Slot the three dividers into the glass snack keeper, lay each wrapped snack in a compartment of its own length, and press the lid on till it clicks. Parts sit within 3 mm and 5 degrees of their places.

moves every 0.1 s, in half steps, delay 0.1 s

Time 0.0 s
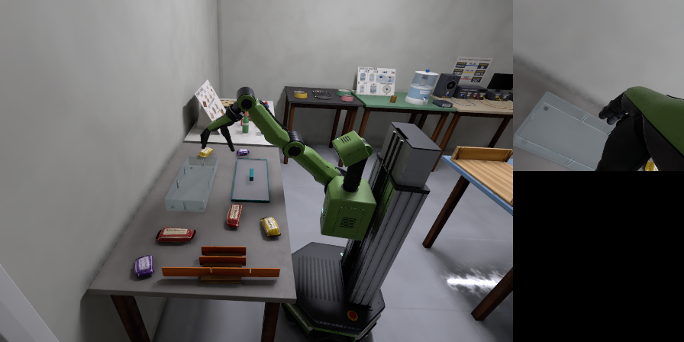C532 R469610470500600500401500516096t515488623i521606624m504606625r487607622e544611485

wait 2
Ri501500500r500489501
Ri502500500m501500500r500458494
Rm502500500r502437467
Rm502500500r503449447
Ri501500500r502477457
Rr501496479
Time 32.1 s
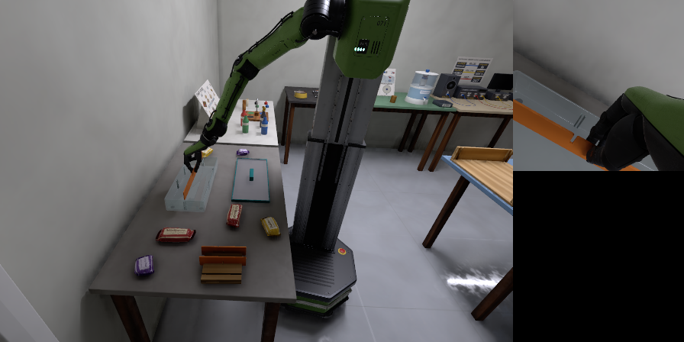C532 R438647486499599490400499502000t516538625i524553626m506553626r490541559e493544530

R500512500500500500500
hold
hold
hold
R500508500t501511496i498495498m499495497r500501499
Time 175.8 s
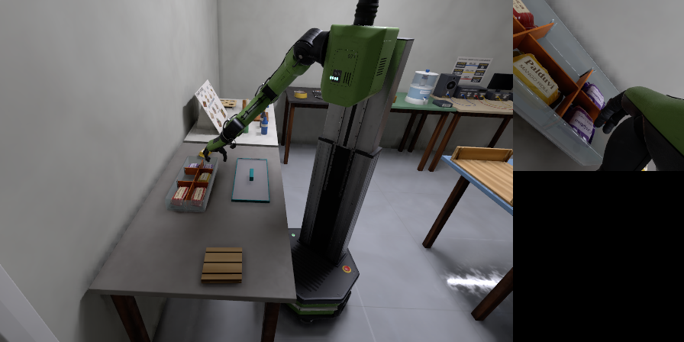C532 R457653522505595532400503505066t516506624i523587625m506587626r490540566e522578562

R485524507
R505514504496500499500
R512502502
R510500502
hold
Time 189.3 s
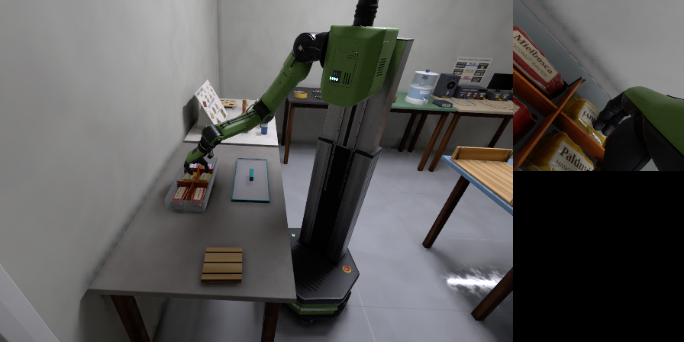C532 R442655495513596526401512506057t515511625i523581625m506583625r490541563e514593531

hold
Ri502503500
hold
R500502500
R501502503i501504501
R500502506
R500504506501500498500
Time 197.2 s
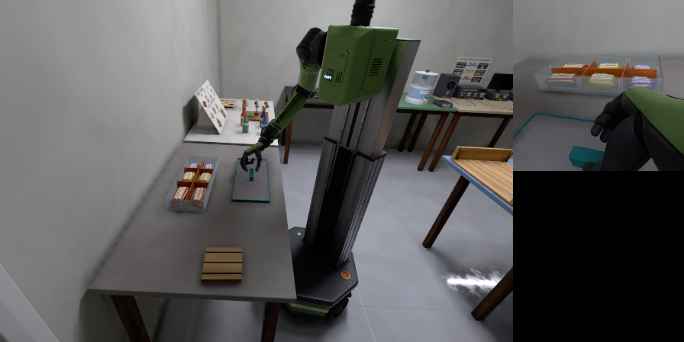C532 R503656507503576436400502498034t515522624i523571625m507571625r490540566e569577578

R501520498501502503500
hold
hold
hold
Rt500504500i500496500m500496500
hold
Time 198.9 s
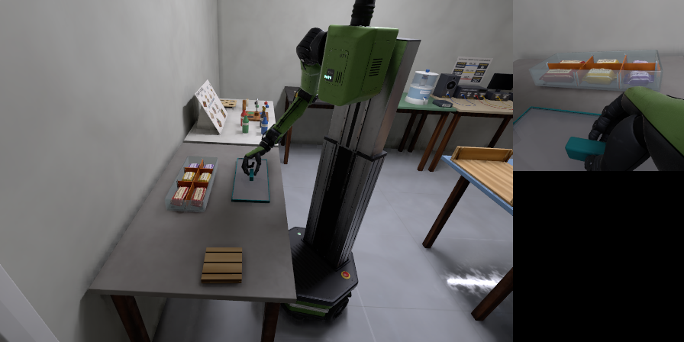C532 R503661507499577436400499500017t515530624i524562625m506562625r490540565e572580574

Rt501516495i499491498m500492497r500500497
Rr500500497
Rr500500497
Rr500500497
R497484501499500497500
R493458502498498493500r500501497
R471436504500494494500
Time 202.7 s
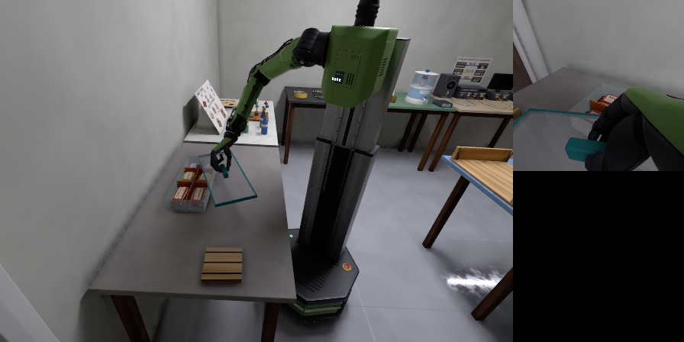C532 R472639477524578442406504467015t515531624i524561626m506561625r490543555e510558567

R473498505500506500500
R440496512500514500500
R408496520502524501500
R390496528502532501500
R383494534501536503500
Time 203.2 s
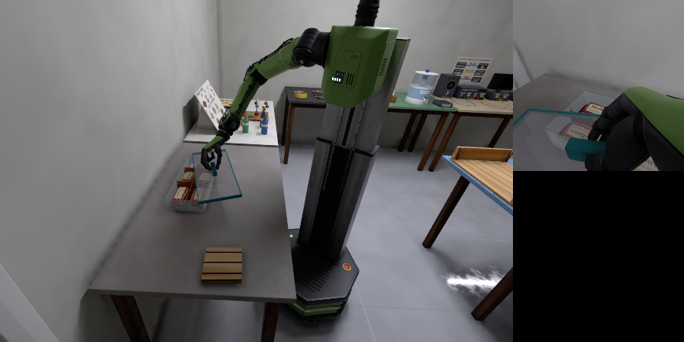C532 R461639480518578440403504476015t515531624i524561626m506561625r490543555e506557565

R392496535499536504500
R427512527496530505500
R466530513494522504500
R492528504
R500510500499504502500
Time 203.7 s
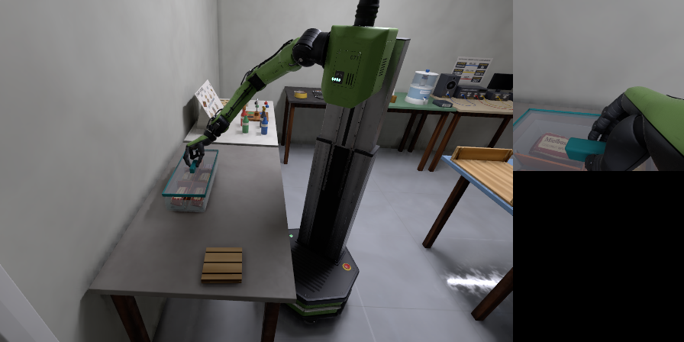C532 R438641487500577436400502503015t515531624i524561626m506561625r490543555e505563561

R501500498
hold
R500500500
R500506500499500502500t503516495i498491497
R500514500
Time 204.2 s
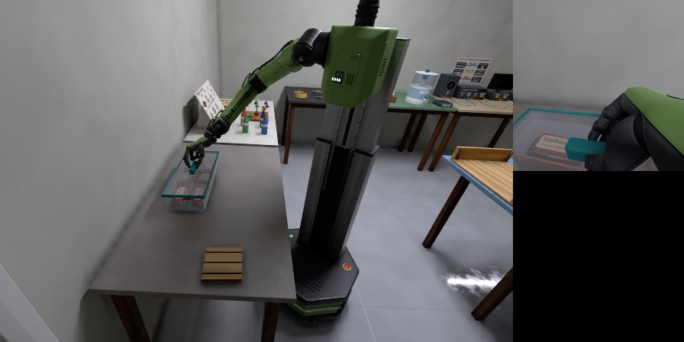C532 R438643487498577436400501505015t515531624i524561626m506561625r490543555e507565560

R503520499499500504500
R501520498
R500520500501500504500
R501518498
R504524501m500494498
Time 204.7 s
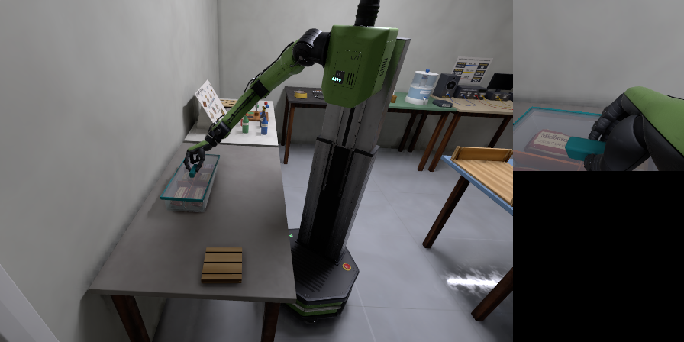C532 R438647487496576435400499504015t516531624i523560625m506560624r490543555e510571558

R504528501
R502532501502502501500t499516495i499492497
R504536501502502501500
R506536502
hold
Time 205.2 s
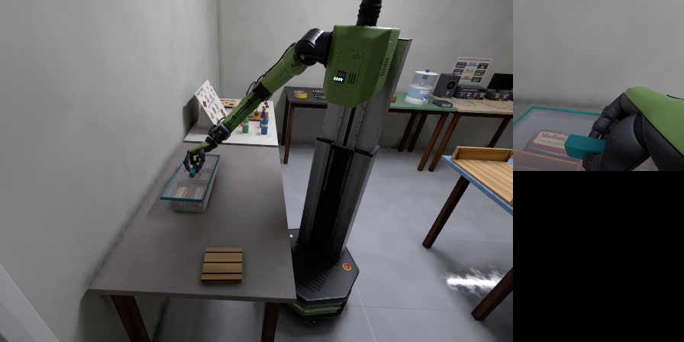C532 R438648487494575435400495503015t518530624i523560625m507560622r490543555e511574556

hold
R505522504
R505508504502502494500
R504496501502502494500
R501486503502502494500
R501476503501502496500
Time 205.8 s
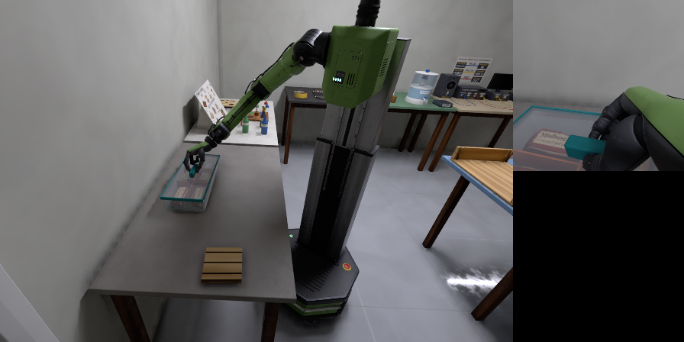C532 R438648486496576436400498504015t517530624i523560625m507559623r490543555e510572557

R502470501499500496500m499493498
R504480499
hold
R500498500t502516495m499492496
hold
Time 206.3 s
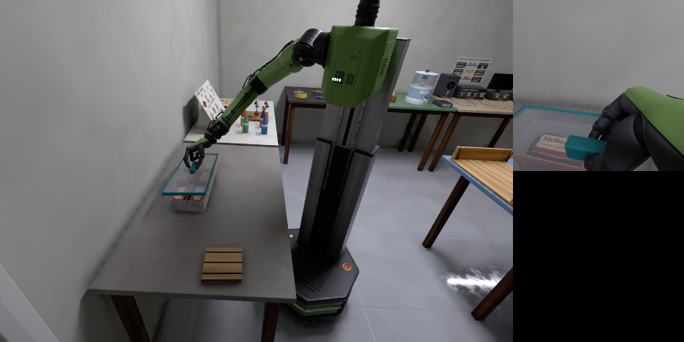C532 R438643487498577436400501504015t516530624i523560625m506561625r490543555e507567559

hold
R503502499504502501500
R503506499508502503500
R501508496509502503500
R501508498509504503500
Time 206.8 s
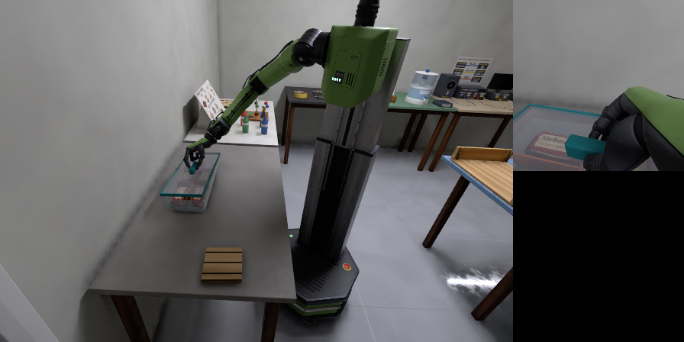C532 R438644487497578437400500505015t517530624i523560625m506560624r490543555e508567559

R502512501
R502518501503500503500
R500520500
R499520502
R501522503
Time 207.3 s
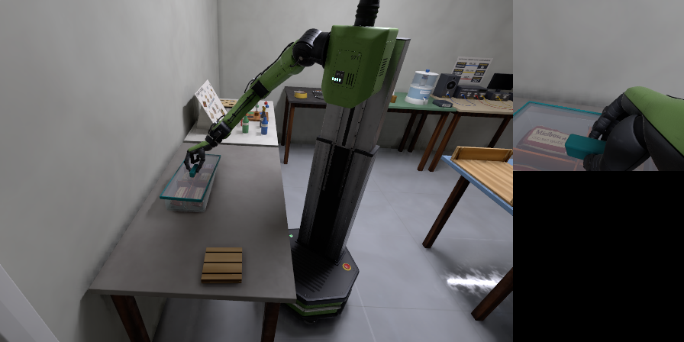C532 R438648487494581441400497506015t517530624i523560625m506559623r490543555e510572557

R501528503500502500500
R503534503t499517495m500495499
R503540503
R504540501503502499500
hold
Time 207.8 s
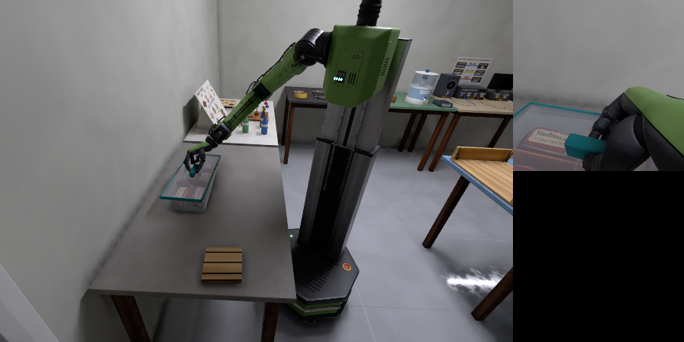C532 R438648487492580440400495506015t518529624i523559624m507559622r490543555e511574556

hold
R501526503
R501514503502504494500
R502502501
R502490501
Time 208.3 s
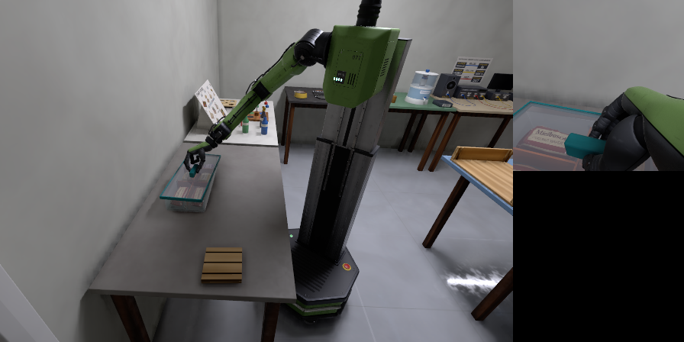C532 R438648487493581441400495505015t518529624i523559625m507559622r490543555e510573556

R499480502499502496500
R500474500
R502480501t501517495m499492497
hold
hold
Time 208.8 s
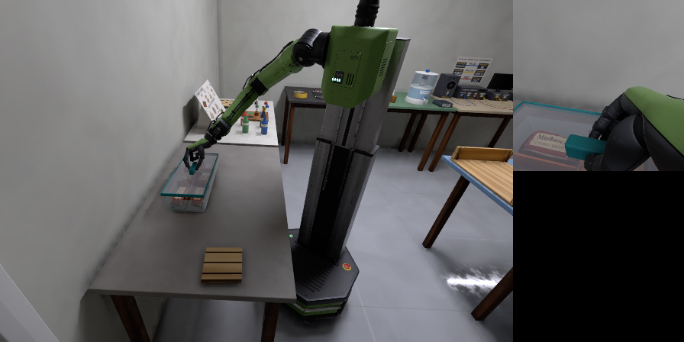C532 R438644487494581442400498507015t516530624i523560625m506560624r490543555e507568559

hold
hold
Rt502517495
R502498501
hold
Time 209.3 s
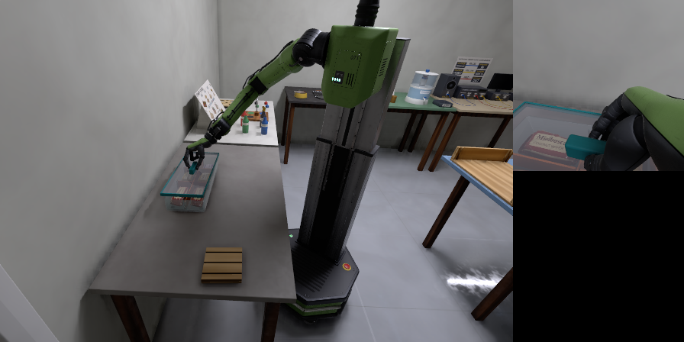C532 R438644487494581442400498507015t516530624i523560625m506560624r490543555e507567559

hold
R503504499503498503500
R503510499505496504500
R503514499503496503500
R503516499501498503500
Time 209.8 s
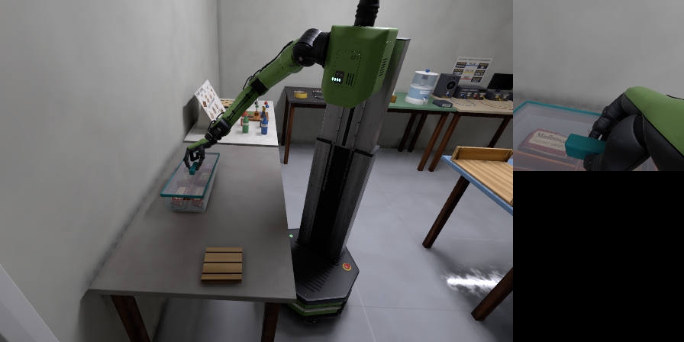C532 R438645487494582443400497505015t517530624i523560625m506560624r490543555e508568559

R503518499501500503500
R503522499t502516495m500491496
R502520501
R501520503499500502500
R503524503
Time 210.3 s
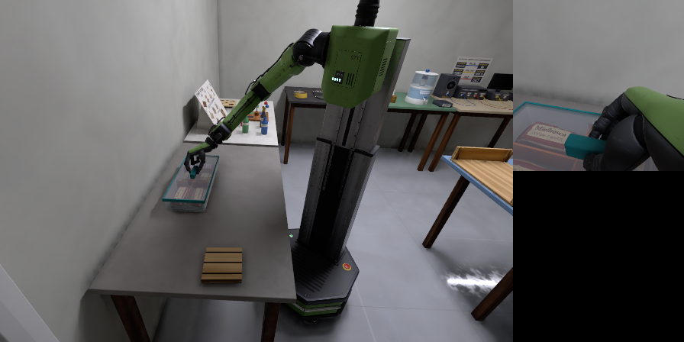C532 R438649486493582443400495504015t517530624i523560625m507560624r490543555e511574556

R503528503
R503528503503502499500t499517495m499494499
hold
hold
R504522501t499513496i499495498m499496499
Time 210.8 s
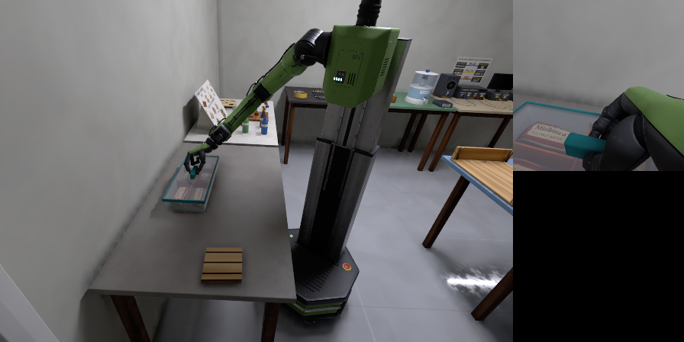C532 R438650486492582443400493503015t518530624i523560625m507560623r490543555e512575555

R504516501t500504499i500498500m500498500
R504510501t500499500i500501500m500501500
R504506501t500498500i500502500m500502500
R503504503501502498500t500497500i500503500m500503500
Rt500496500i500504500m500504501
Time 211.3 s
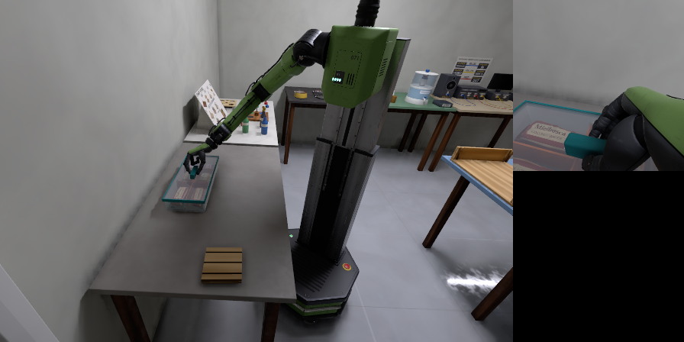C532 R438650487493582444400494503019t518528624i524562625m507561622r490543555e511574556

Rt498493500i500509500m500510502r500498505
R502504501t498495500m499512503
Rt498497500m499514503r500498509
Rt498499500m498513503r500499507
Ri500501500m498512503r500499507
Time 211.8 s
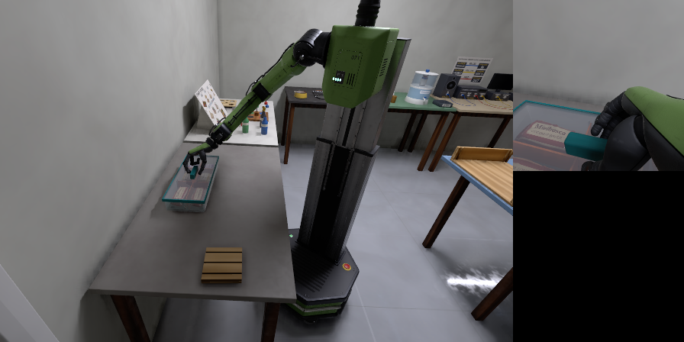C532 R438650487493582444400494504034t516522624i524571625m507570623r490540562e511574556

Rr500500508
Rm499509503r499501508
hold
Rm500508503
Rm500507503
R500496500t500492500i500508500m499516502
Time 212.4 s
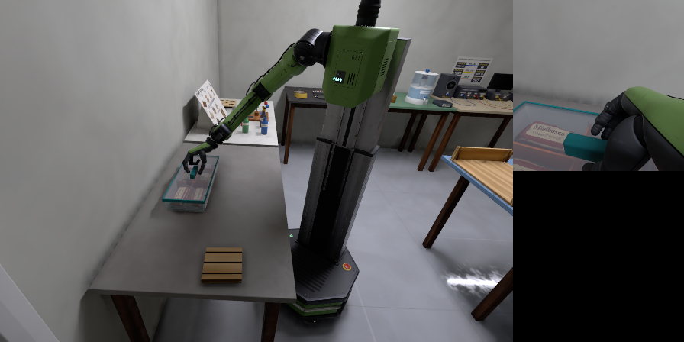C532 R438650487492583444400494504037t515521624i524572625m506574625r490539568e511574556

R498466499499498496500t500488500i500512500m499522501
R502436501505500493500m500514499r501501503
R518418502512504491500m501499499r501500497
R530430500513506492500m501492499r500500495
R522462497508504495500
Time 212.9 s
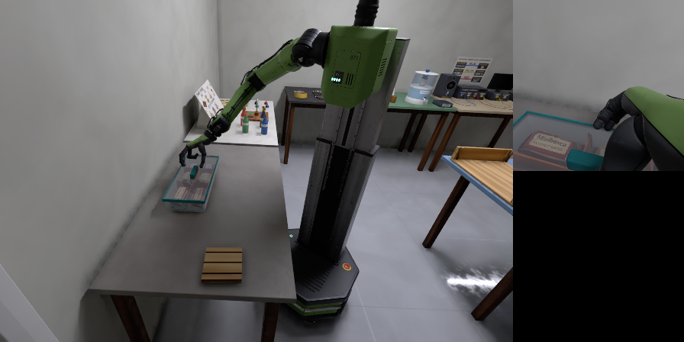C532 R439639487495585448400497505063t515510624i524584625m506592626r490541572e503560561

Rr500500497
R500500500
hold
R502500501500500500500
hold
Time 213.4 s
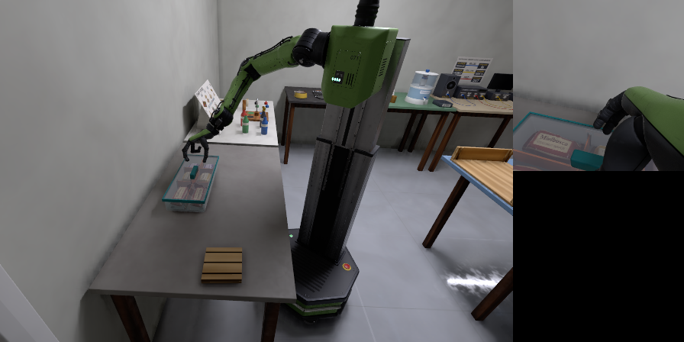C532 R441634487496587451400500507060t515509624i524584625m506585625r490541566e498552562

R509494499504504499500
R535476498511510498500
R556464499518514498500
R561462501518514498500
R552470504513510498500
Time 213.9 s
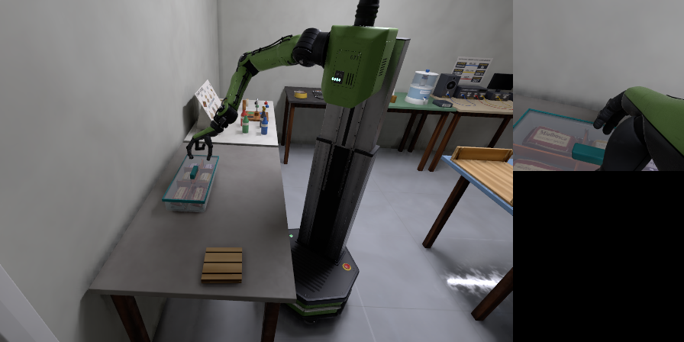C532 R447630487494590457401500513060t515509624i524584625m506585625r490541566e495545562

R528486504
hold
R501500503502500501500
hold
hold
